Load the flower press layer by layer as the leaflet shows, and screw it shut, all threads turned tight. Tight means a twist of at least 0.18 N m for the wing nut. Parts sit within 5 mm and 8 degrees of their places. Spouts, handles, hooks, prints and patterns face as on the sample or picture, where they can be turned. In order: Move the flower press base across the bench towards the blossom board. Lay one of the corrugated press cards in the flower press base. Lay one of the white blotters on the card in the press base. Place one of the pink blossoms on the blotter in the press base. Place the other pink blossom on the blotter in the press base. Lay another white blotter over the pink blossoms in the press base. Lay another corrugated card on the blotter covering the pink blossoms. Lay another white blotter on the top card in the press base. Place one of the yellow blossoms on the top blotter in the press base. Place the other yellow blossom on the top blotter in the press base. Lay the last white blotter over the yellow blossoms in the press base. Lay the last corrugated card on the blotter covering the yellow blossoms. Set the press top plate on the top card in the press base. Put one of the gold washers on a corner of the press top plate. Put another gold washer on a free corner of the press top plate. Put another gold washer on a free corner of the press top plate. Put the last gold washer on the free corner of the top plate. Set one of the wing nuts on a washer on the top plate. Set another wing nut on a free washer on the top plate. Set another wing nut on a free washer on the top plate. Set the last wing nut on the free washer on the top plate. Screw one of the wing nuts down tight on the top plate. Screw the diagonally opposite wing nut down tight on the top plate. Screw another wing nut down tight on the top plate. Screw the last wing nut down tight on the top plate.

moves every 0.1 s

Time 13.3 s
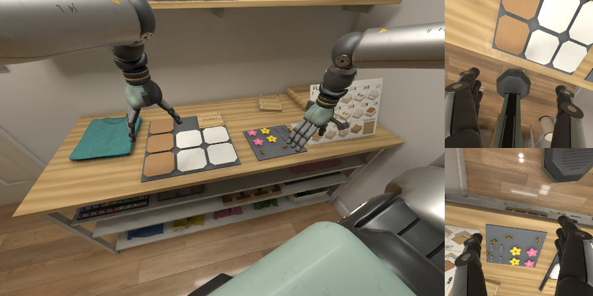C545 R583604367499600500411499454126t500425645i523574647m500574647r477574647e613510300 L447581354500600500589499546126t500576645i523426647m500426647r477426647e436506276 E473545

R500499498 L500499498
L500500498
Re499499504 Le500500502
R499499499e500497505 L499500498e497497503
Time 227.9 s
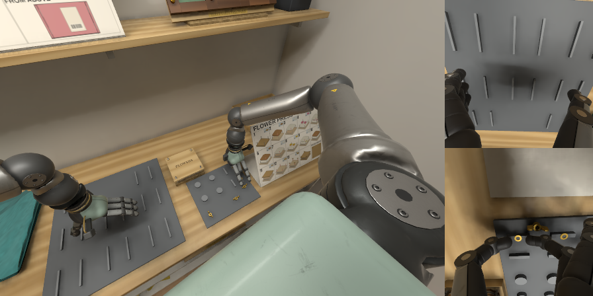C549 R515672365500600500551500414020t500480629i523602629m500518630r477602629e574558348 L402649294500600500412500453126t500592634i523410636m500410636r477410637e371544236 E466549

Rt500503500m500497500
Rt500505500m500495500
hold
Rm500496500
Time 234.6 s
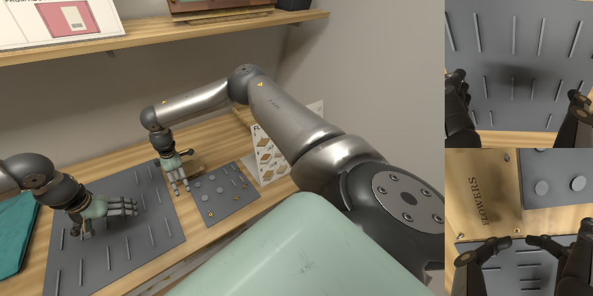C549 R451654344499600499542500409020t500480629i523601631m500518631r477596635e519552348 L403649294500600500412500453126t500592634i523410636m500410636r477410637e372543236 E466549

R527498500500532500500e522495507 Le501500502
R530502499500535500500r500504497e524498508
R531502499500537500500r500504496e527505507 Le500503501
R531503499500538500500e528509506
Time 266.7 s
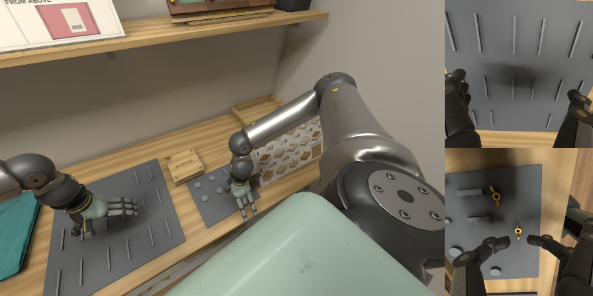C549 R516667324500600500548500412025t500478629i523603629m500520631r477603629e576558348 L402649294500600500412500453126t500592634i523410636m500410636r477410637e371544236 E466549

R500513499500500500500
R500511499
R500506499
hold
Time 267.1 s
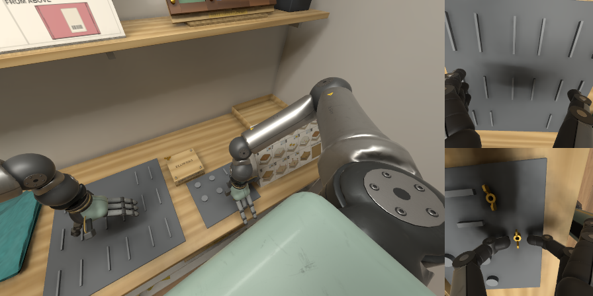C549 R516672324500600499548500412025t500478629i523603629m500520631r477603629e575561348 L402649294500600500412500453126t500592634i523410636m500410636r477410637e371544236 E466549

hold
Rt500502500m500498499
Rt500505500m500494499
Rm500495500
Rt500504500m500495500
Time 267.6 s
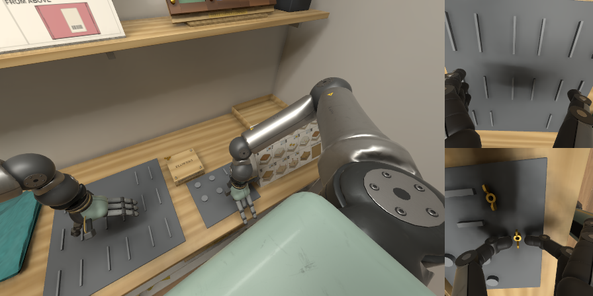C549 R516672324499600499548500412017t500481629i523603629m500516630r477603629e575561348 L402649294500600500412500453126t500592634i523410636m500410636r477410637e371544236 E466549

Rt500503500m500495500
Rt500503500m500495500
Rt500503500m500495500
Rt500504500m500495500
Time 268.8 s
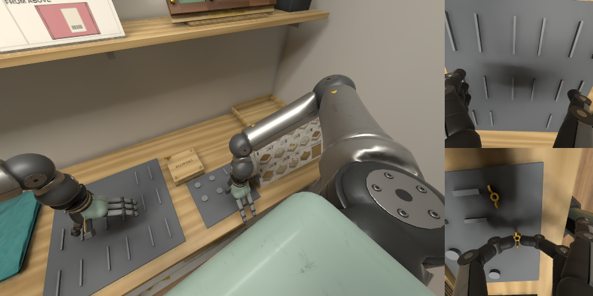C549 R516667324499600499548500412006t500485629i523594636m500509630r477594636e576559348 L402649294500600500412500453126t500592634i523410636m500410636r477410637e371544236 E466549

R500470500i500493504r500493504
R498468502r500494504
R493470507i500495503r500494504
R480479520i500494503r500494503e486485505
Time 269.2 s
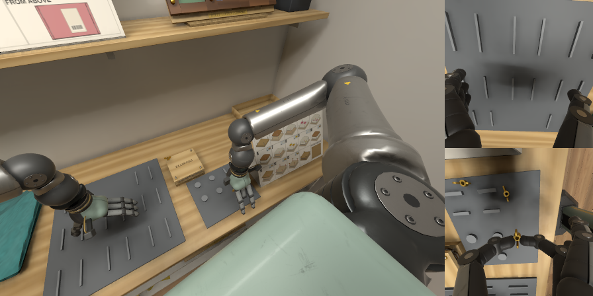C549 R515655326499600499548500412006t500485629i523587640m500509630r477587641e578552347 L402649294500600500412500453126t500592634i523410636m500410636r477410637e371544236 E466549

R469490531500499499500r500497502e472490509
R463495538r500498501e469492510
R462496538e466494508
R463496537e467496507
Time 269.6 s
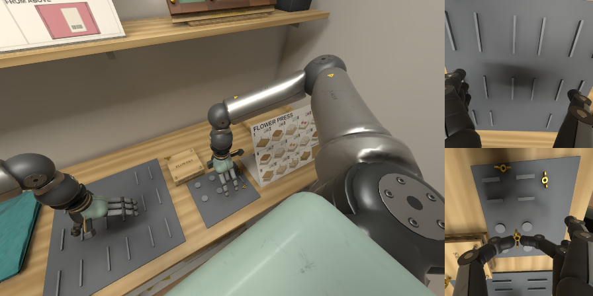C549 R498652343500600499549499413006t500485629i523582643m500509630r477583643e566548351 L402649294500600500412500453126t500592634i523410636m500410636r477410637e371544236 E466549

R463496537500499500500e466497506
R463496538e462498504
R463497538501499501500e461500502
R463496538e462500501
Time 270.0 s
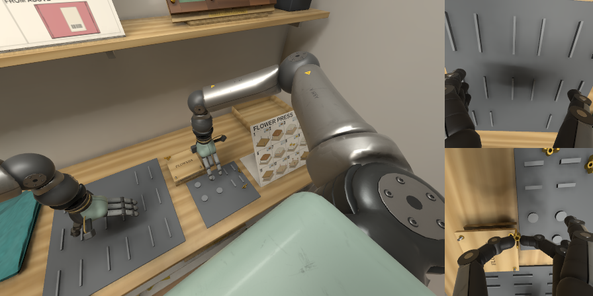C549 R483651359499600499550499413006t500485629i523582643m500509630r477583643e550547352 L402649294500600500412500453126t500592634i523410636m500410636r477410637e371544236 E466549

R463496538e456500498
R463497538501499500500
R463496538
R465496536
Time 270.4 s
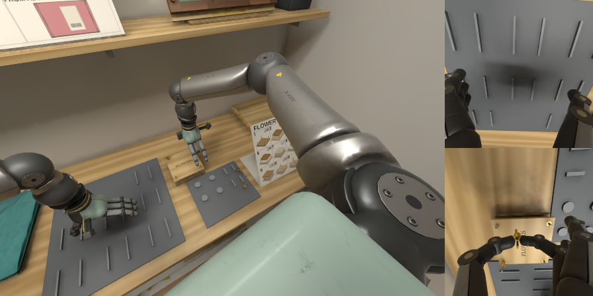C549 R467649376499600499551499414006t500485629i523582643m500509630r477583643e531547351 L402648294500600500412500453126t500592634i523410636m500410636r477410637e371543236 E466549

R471501531500500500500
R483508519
R495513506
R501510500
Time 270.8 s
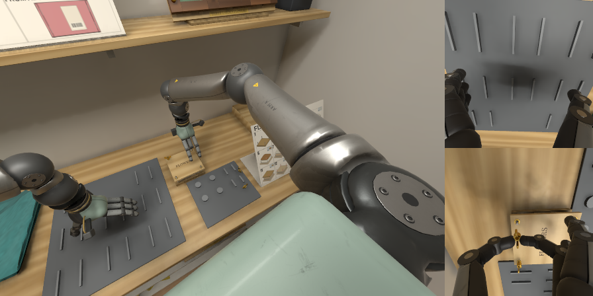C549 R459653384500600498551499414006t500485629i523582643m500509630r477583643e517551347 L403648294500600500412500453126t500592634i523410636m500410636r477410637e372543236 E466549

hold
hold
hold
hold
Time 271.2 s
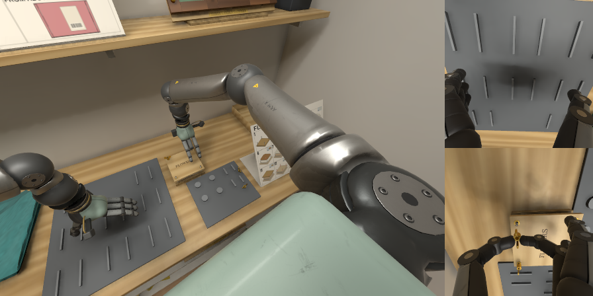C549 R458653384499600499551499414006t500485629i523582643m500509630r477583643e517552347 L402648294500600500412500453126t500592634i523410636m500410636r477410637e371543236 E466549

hold
hold
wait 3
R502499499
hold
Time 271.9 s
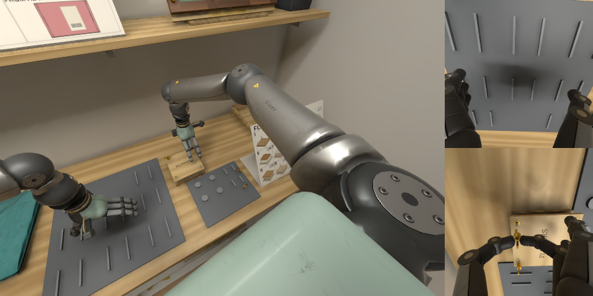C549 R459653384499600499551499414006t500485629i523582643m500509630r477583643e517552347 L402648294500600500412500453126t500592634i523410636m500410636r477410637e372543236 E466549

hold
hold
R502500499501500500500
R503502500
R503503500502500500500
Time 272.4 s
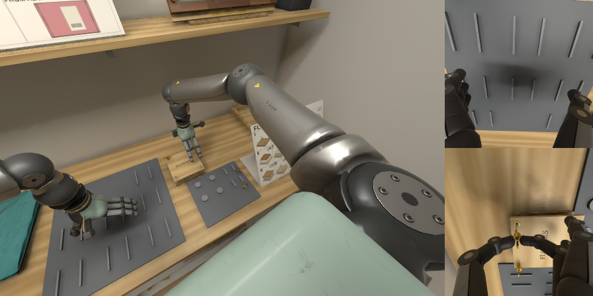C549 R459654385499600500551500414006t500485629i523582643m500509630r477583643e518552347 L402648294500600500412500453126t500592634i523410636m500410636r477410637e372543236 E466549

R503504500
R504504500501501501500
R504504501502501501500
R503504500
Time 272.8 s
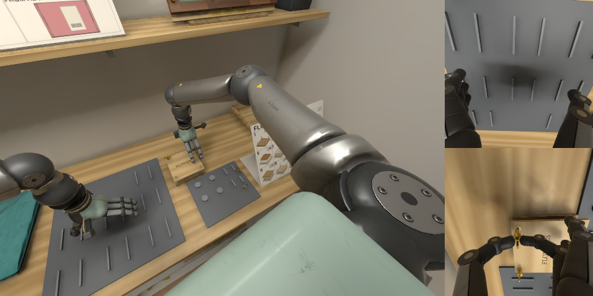C549 R460656386499600502550503414006t500485629i523582643m500509630r477583643e520553348 L402648294500600500412500453126t500592634i523410636m500410636r477410637e372543236 E466549

R502505499
R502505499
R501505499501500500500
R501505499
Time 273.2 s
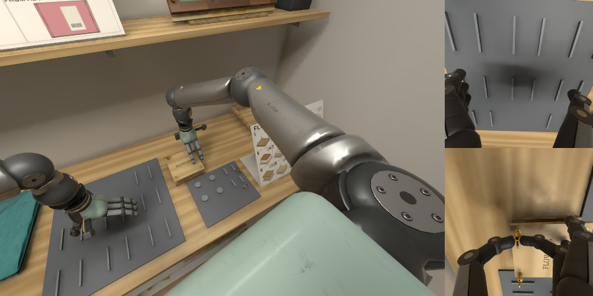C549 R461659386499600504551504414006t500485629i523582643m500509630r477583643e520554348 L402648294500600500412500453126t500592634i523410636m500410636r477410637e372543236 E466549

R501505499
R501504499
R501504499
R501503499
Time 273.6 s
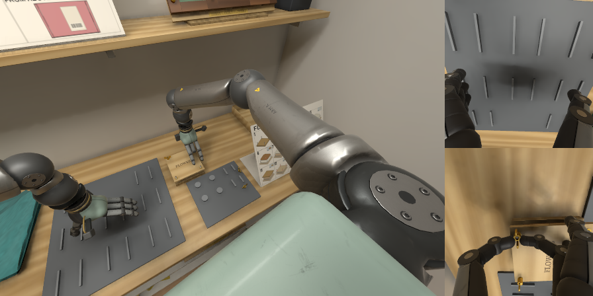C549 R460660386499600503551503414006t500485629i523582643m500509630r477585642e519556348 L402648294500600500412500453126t500592634i523410636m500410636r477410637e371543236 E466549

R501499499
hold
hold
hold
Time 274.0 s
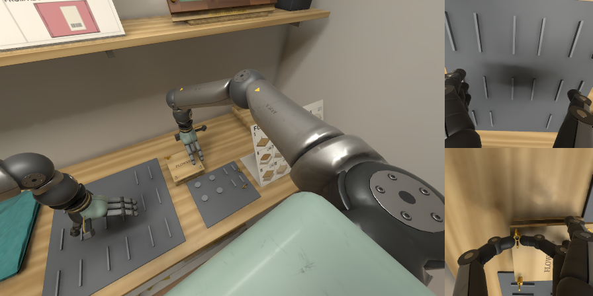C549 R460660386499600503551503414006t500485629i523582643m500509630r477585642e519555348 L402648294500600500412500453126t500592634i523410636m500410636r477410637e372543236 E466549

hold
hold
Ri500501500m500496499
Ri500503499r500501499
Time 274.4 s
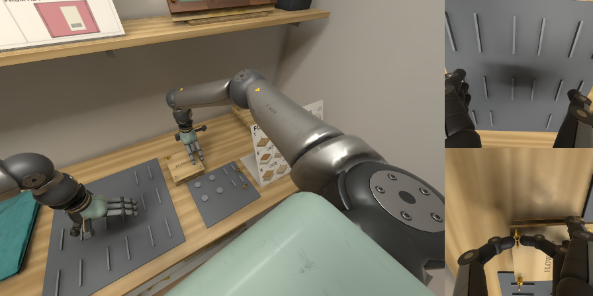C549 R460660386499600503551503414006t500485629i523583642m500509631r477585642e519556348 L402648294500600500412500453126t500592634i523410636m500410636r477410637e372543236 E466549

Ri500504498r500502499
Rt500503498i500504498
Rr500502499
hold
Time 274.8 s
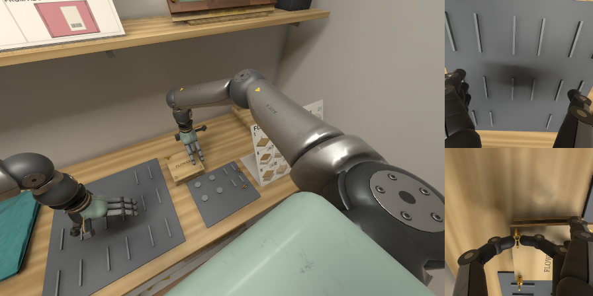C549 R460660386499600503551503414006t500485629i523587640m500509631r477587641e519555348 L402648294500600500412500453126t500592634i523410636m500410636r477410637e371543236 E466549

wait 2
Rt500502499m500498499
Rt500501500m500499500
Rt500499500m500501500
hold
Rt500498500m500502500
R501498499t500498500m500502500
R501491499t500495500m500505500
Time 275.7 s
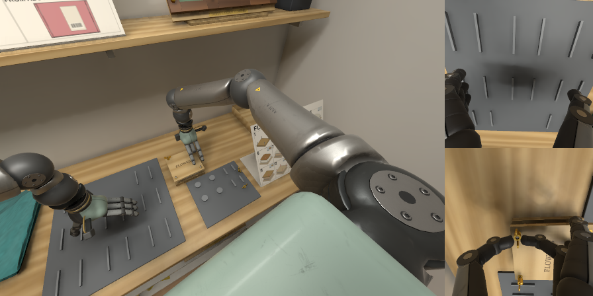C549 R461660386499600503551503414010t500483629i523588640m500511631r477588640e519555348 L402648294500600500412500453126t500592634i523410636m500410636r477410637e372543236 E466549

R502483498500501500500t500493500i500507496m500509500r500507496
R509481493500509500500i500511493m500509500r500510493
R517484487500519500500t500497500i500510493r500510492
R525492483500529501500i500506495r500507494
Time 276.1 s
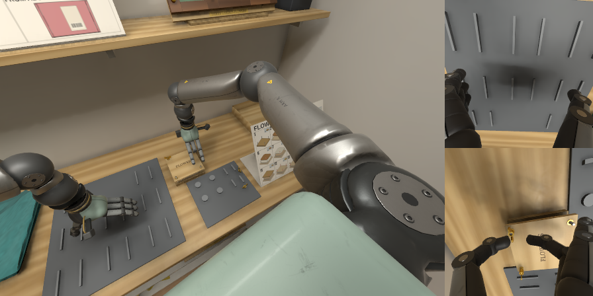C549 R465653382499600504532504405025t500477629i523598633m500520631r477596635e526552350 L403648294500600500412500453126t500592634i523410636m500410636r477410637e372543236 E466549

R530499479500535501500i500505496
R533503477499538501500t500501500
R532503478499538501500i500504496e531499504
R532503477500539501500i500502498r500504496e530497502
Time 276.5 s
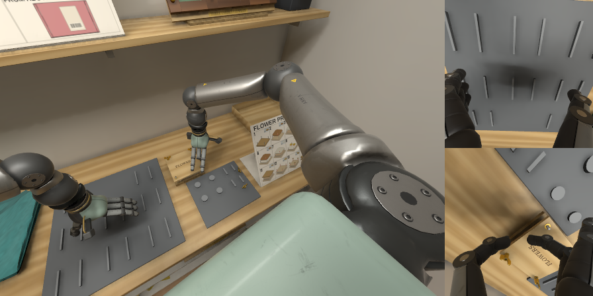C549 R479654373500600503475503403025t500478629i523601630m500520631r477600632e542553352 L402648294500600500412500453126t500592634i523410636m500410636r477410637e371544236 E466549

R532502476500539501500e531504500 Le502500503
R533504476499539501500e531509500
R533504477499539501500r500504496
R532502478499539501500r500504496
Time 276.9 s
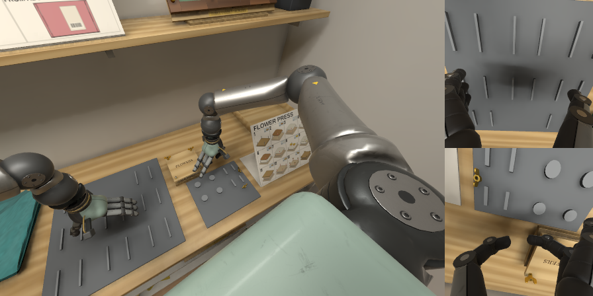C549 R493656363500600502425502434024t500478629i523602629m500520631r477600632e558555352 L402648294500600500412500453126t500592634i523410636m500410636r477410637e371543236 E466549

R532503477499539500500
R531503477499539501500
R531503476499539501500
R533503476499539501500e529502491
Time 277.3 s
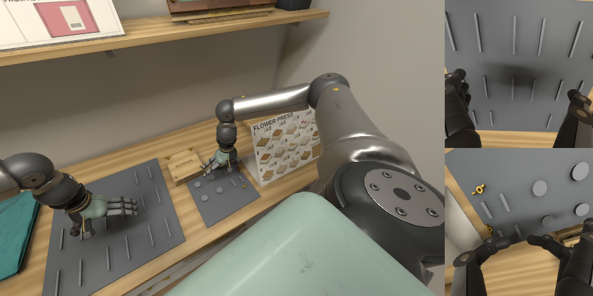C549 R507657353500600501401501487025t500478629i523602629m500520631r477600632e573558349 L402648294500600500412500453126t500592634i523410636m500410636r477410637e371543236 E466549

R533503476499539501500
R532504477500539501500
R530506477499538500500
R526506480499535500500
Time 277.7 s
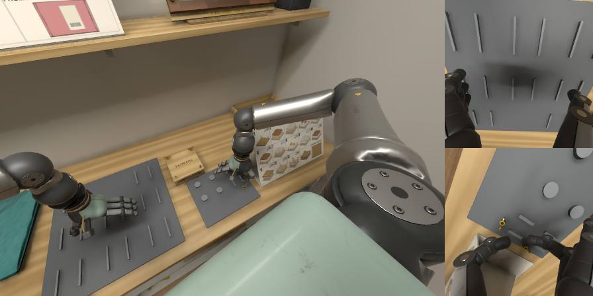C549 R519659344500600500407500538025t500478629i523602629m500520631r477600632e586559343 L402648294500600500412500453126t500592634i523410636m500410636r477410637e371543236 E466549

R523507483500530501500
R517506487500522501500
R511504491500514500500
R505502495500507500500
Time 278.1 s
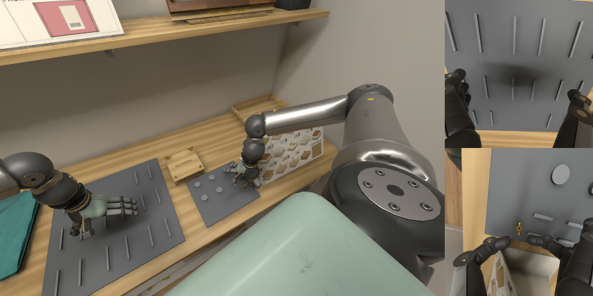C549 R527662338499600500427500568025t500478629i523602629m500520631r477600632e594561339 L402648295500600500412500453126t500592634i523410636m500410636r477410637e371543236 E466549

hold
hold
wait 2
R499499499
hold
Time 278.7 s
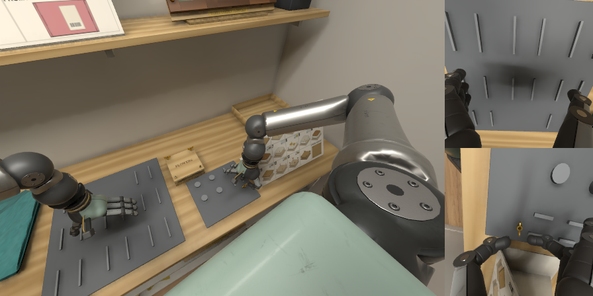C549 R527662338499600500427500569025t500478629i523602629m500520631r477600632e595561338 L402648294500600500412500453126t500592634i523410636m500410636r477410637e371543236 E466549

R499499499
hold
hold
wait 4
R499506500500499500500
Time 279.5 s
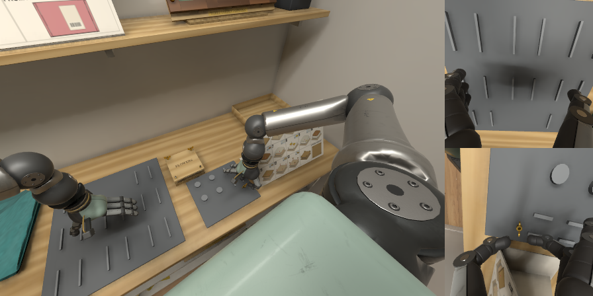C549 R527662339499600500427500568025t500478629i523602629m500520631r477600632e594561339 L402648294500600500412500453126t500592634i523410636m500410636r477410637e371543236 E466549

R499512501
R499514501
R499513500
R500512499e493502503
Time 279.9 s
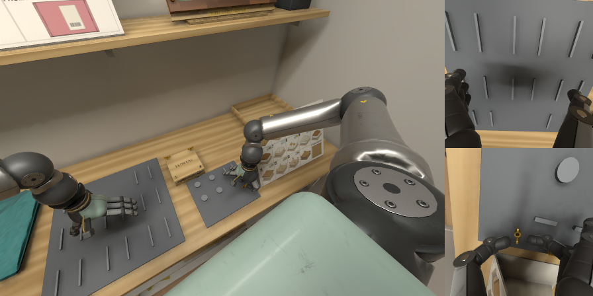C549 R527669339499600499427500568025t500478629i523602629m500520631r477600632e593563339 L402648294500600500412500453126t500592634i523410636m500410636r477410637e371543236 E466549

R500510499500500500500
R500506499
hold
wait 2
Rt500503500m500496500r500503497
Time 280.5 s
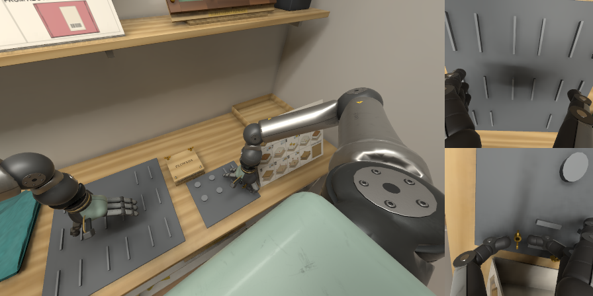C549 R527671339499600499427500568025t500478629i523602629m500520631r477600632e591564340 L402648294500600500412500453126t500592634i523410636m500410636r477410637e371543236 E466549

Rt500505500m500495500
Rm500495500
Rt500504500m500495500
Rt500503500m500495500
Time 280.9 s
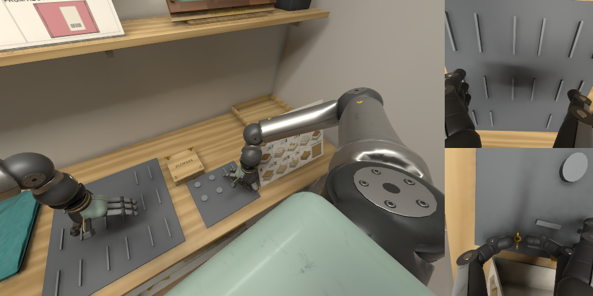C549 R527671339499600499427500568015t500483629i523602629m500515631r477599632e591564340 L402648294500600500412500453126t500592634i523410636m500410636r477410637e371543236 E466549

Rt500503500m500495500
Rt500504500m500495500
Rt500504500m500495500
Rt500504500m500495500
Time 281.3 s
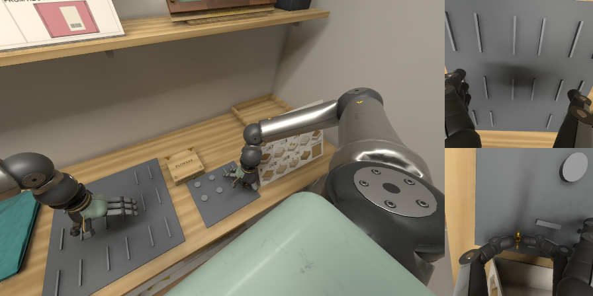C549 R527671339499600499427500568007t500485630i523602629m500510631r477599632e591564340 L402648294500600500412500453126t500592634i523410636m500410636r477410637e371543236 E466549

Rt500501498m500498498
Rt500502497i500496503m500495496r500501499
Ri500494505m500494496r500498502
R500495499t500504498i500494505r500496503
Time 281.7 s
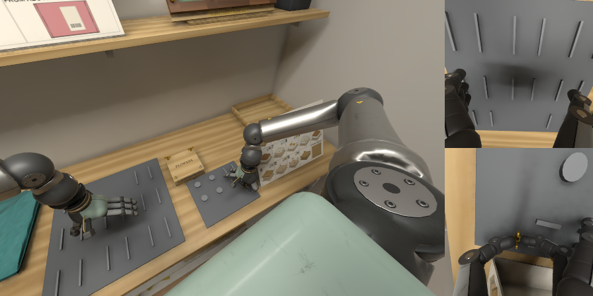C549 R527671339499600499427500568006t500486629i523600631m500509631r477598633e591564340 L402648294500600500412500453126t500592634i523410636m500410636r477410637e371543236 E466549

R500487499i500494505r500496503
R496479496i500494505r500496503
R489472493i500493505r500495503
R481471491500496500500
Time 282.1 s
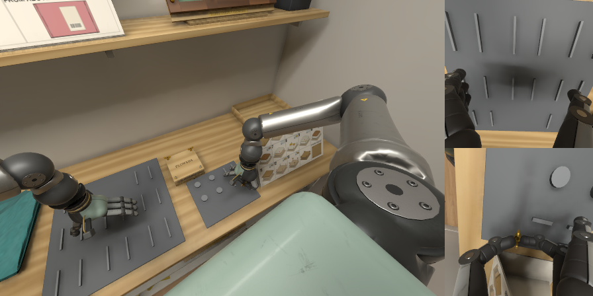C549 R525665338499600500427500568006t500486629i523593637m500509631r477593637e591561340 L402648294500600500412500453126t500592634i523410636m500410636r477410637e371543236 E466549

R474475491500490500500i500498502r500496502
R469481494500480499500i500497501m500494497r500495503e466488518
R467488499500470499500r500494503e461483519
R468493502500464500500e460482516
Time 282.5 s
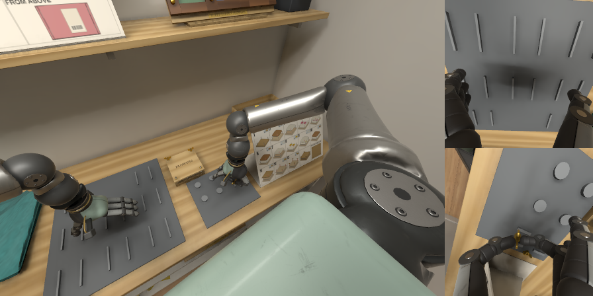C549 R513656336499600499413500550006t500486629i523588640m500509631r477587641e578557347 L402649295500600500412500453126t500592634i523410636m500410636r477410637e371544236 E466549

R469495503500462500500i500495502r500496502e463488513
R469495503501461500500e464493510
R469496502501462500500e467495509
R468496502500461500500e467495507
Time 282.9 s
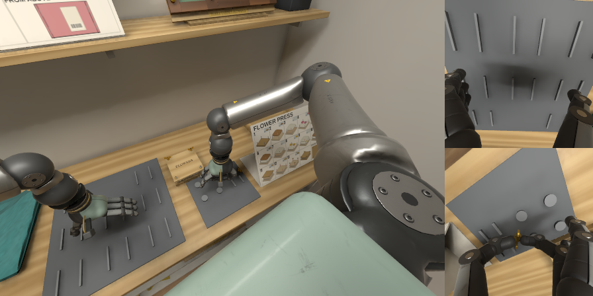C549 R499654337500600500400500494006t500486629i523583642m500509631r477582643e563552351 L402648294500600500412500453126t500592634i523410636m500410636r477410637e371543236 E466549

R468495503500461500500e465494504
R468495503501462500500
R468496503501461500500
R469496503500462500500
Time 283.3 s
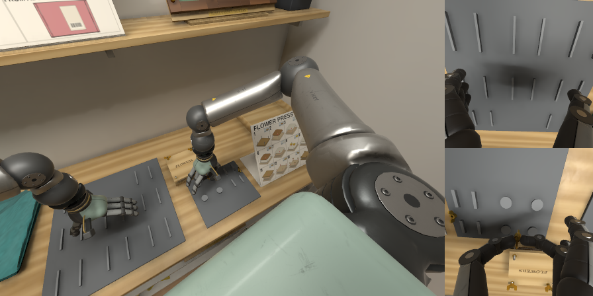C549 R483651339500600500425500433006t500486629i523582642m500509631r477582643e549549353 L402648294500600500412500453126t500592634i523410636m500410636r477410637e372543236 E466549

R468495503500462500500
R468495503500461500500e466492497
R468496503500461500500e467490496
R468496503501461501500e467491494
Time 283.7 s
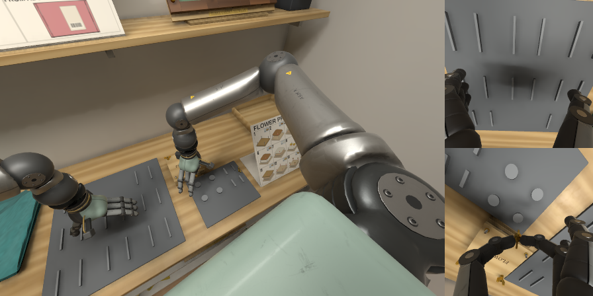C549 R469650341500600499475499403006t500486629i523582642m500509631r477582643e535546351 L402648294500600500412500453126t500592634i523410636m500410636r477410637e371543236 E466549

R469495503501461501500
R469496502500462500500
R469496503500462500500
R472497503501464500500
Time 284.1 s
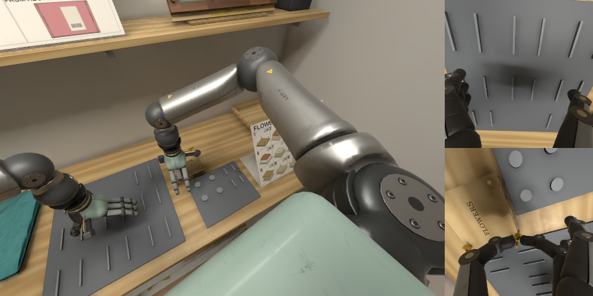C549 R456649342499600499526499403006t500486629i523582642m500509631r477582643e521543348 L402648294500600500412500453126t500592634i523410636m500410636r477410637e372543236 E466549

R475498502501468500500
R483504501500478500500
R493512501500490501500
R500512500
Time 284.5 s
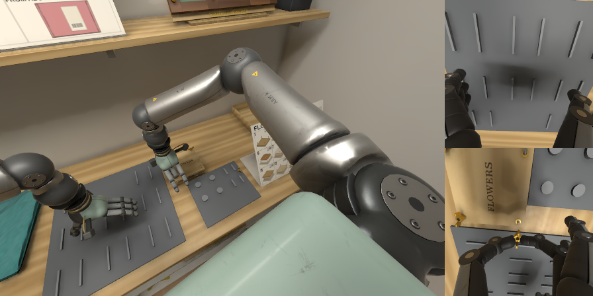C549 R447651344499600499562500422006t500486629i523582642m500509631r477582643e514543345 L403649294500600500412500453126t500592634i523410636m500410636r477410637e372543236 E466549

R502506499
hold
R501499499
hold
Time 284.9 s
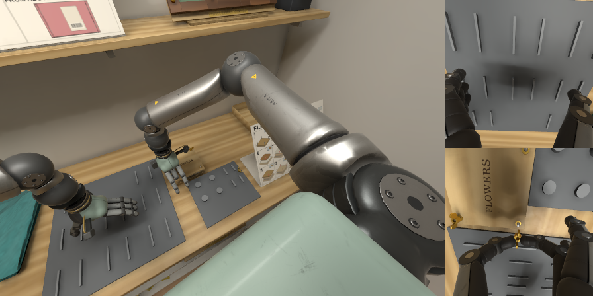C549 R447653343499600499562501422006t500486629i523582642m500509631r477582643e513544345 L402648294500600500412500453126t500592634i523410636m500410636r477410637e372543236 E466549

hold
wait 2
R502499500
R502499500500500499500
hold
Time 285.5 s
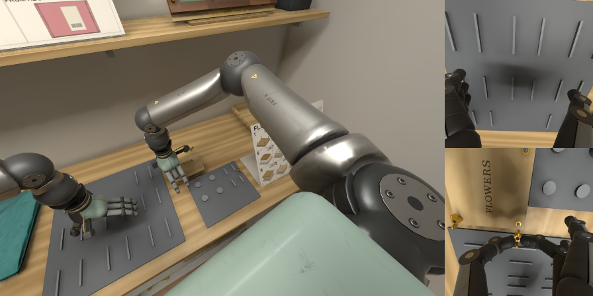C549 R447653343499600499562500422006t500486629i523582642m500509631r477582643e513544345 L402648294500600500412500453126t500592634i523410636m500410636r477410637e372543236 E466549

hold
hold
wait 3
R502500500
R502503500500498500500
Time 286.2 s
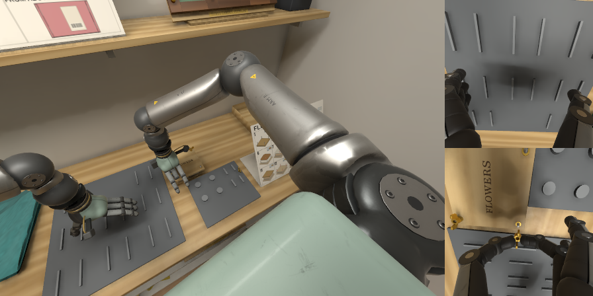C549 R447653344499600499562500422006t500486629i523582642m500509631r477582643e513544345 L402648294500600500412500453126t500592634i523410636m500410636r477410637e372543236 E466549

R503505500501497500500
R503505500501497499500
R503504500501497499500
R503504500
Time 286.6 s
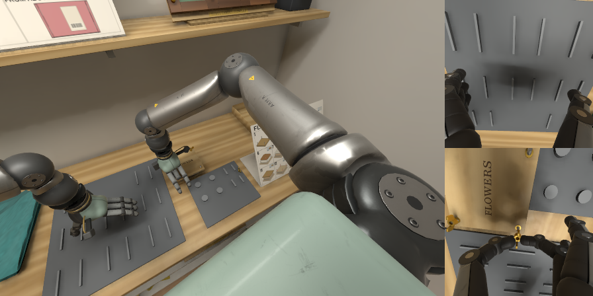C549 R448655344500600500565500424006t500486629i523582642m500509631r477582643e512545345 L402648294500600500412500453126t500592634i523410636m500410636r477410637e372543236 E466549

R502505499501498500500
R502505500
R502504500500499499500
R501504500
